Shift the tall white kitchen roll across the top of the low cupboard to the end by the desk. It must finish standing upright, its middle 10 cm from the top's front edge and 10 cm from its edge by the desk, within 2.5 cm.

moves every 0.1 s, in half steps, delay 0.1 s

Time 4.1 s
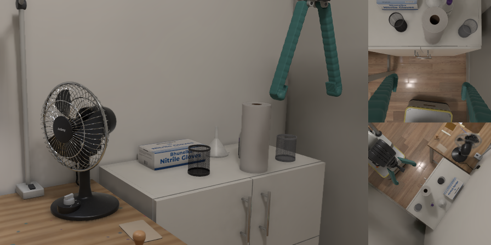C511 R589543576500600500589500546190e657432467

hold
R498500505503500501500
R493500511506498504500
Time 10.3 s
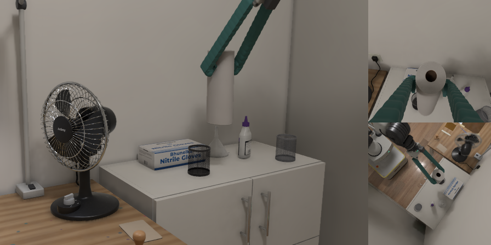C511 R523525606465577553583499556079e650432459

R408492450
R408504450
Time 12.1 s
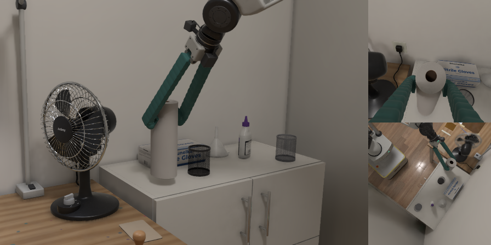C511 R485564586464577553583500556079e625440464

R500508500
R500516500
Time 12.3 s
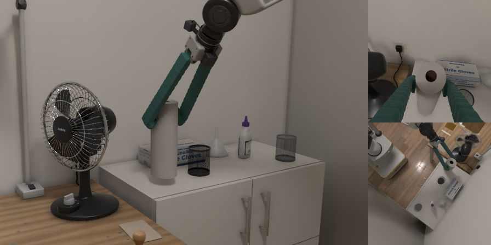C511 R485564586464577553583500556079e624440464

R500524500
R500524500
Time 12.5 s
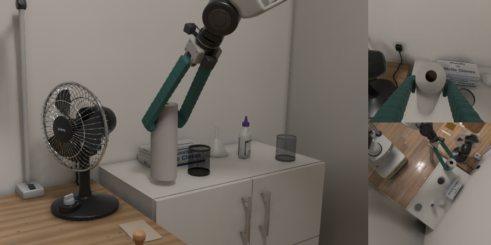C511 R485567586464576553583500556079e624440465

R500522500
R502516499
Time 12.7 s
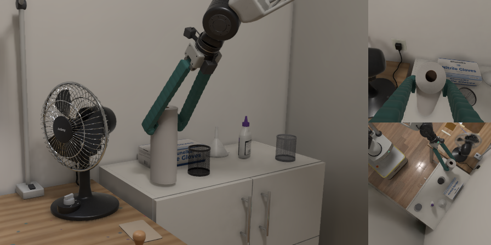C511 R485570586464576553583500556079e623440465

R502510499
R500506500
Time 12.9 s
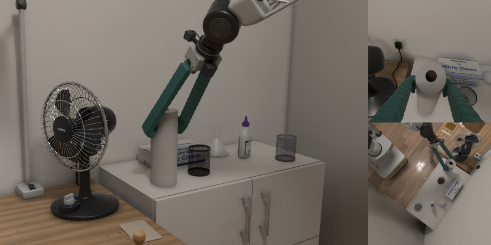C511 R485571586464576553583500556079e623441465

hold
R500502500
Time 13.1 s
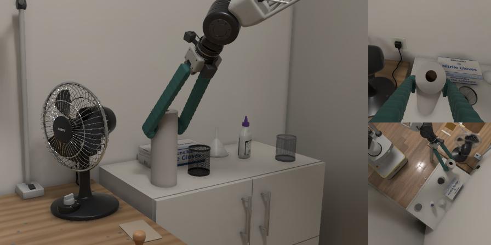C511 R485571586464576553583500556080e622441465

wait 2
R500502500498500501532
hold
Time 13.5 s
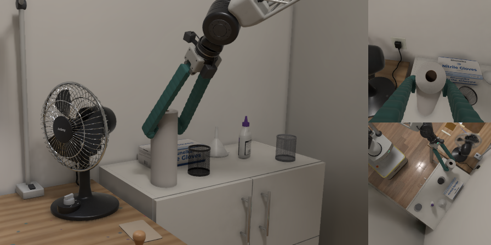C511 R485571586464576553583500556080e622441465

hold
hold
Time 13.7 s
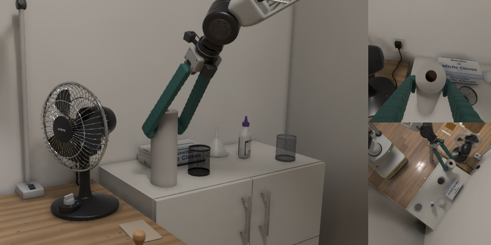C511 R485572586464577553583500556087e622441466

hold
hold
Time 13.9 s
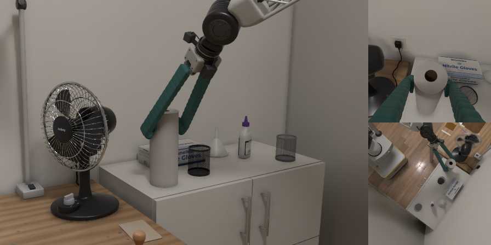C511 R485572586464577553583500556099e622441466

hold
hold
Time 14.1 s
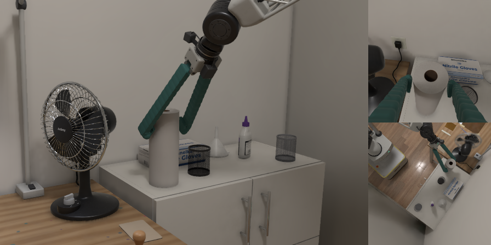C511 R485571586464577553583500556112e622441466

R503494497500500500529
R507484491
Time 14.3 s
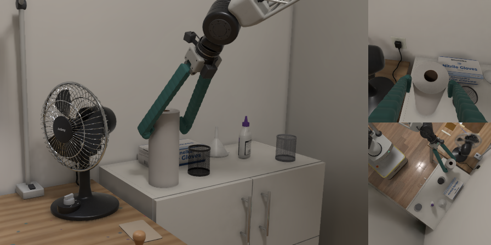C511 R485571586464577553583500556112e623441465

R514468480
R523456468
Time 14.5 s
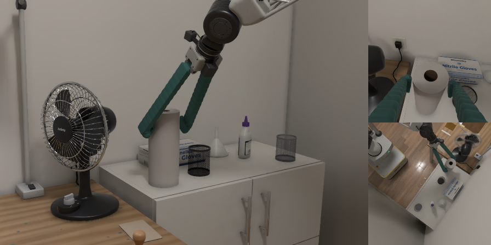C511 R486569585463577553583500556114e625439464

R529440458
R535426449
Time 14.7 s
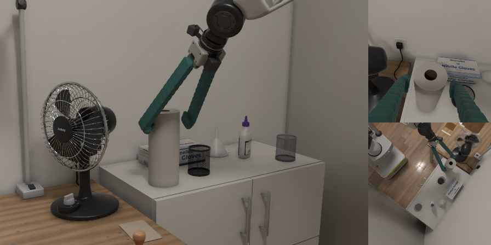C511 R488564581463576553583500556131e630437459

R536426447
R532434452
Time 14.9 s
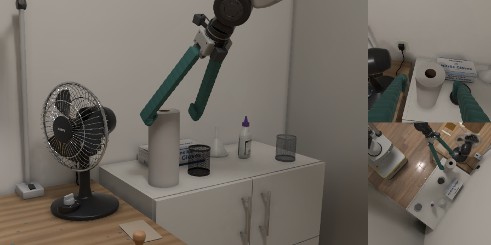C511 R492556575463576553583500556141e637434454

R525448463499500498500
R518460474
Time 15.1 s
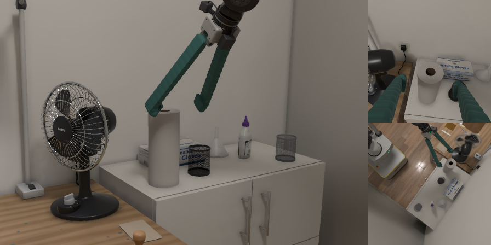C511 R495549571463576553583500556141e641432451

R511476483
hold
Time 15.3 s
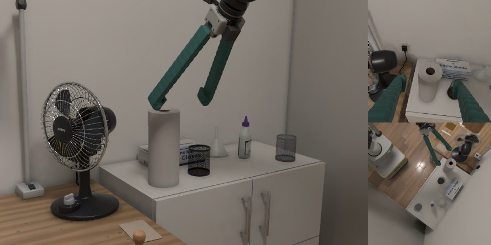C511 R497545568464576553583500556141e643432449

R501498497
hold
